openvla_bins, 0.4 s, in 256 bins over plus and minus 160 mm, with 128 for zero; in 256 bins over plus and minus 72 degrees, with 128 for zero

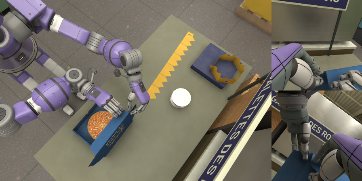R -76 80 786, 58 64 50, 54 15 -83, 26, tips 15 26 125, 21 66 126, 4 68 125, -12 68 122. L -16 87 783, -38 74 56, -80 -57 20, 0, tips 16 -38 124, 21 -50 125, 5 -50 125, -12 -49 122. Base. Camera 1018, 0 -32 -95

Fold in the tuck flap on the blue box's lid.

130 138 139 119 140 124 69 128 128 128 128 129 128 129 129 128 128 128 128 128 128 128 128 128 128 0 128 128 128 128 128 128 128 128 128 128 128 128 128 128 128
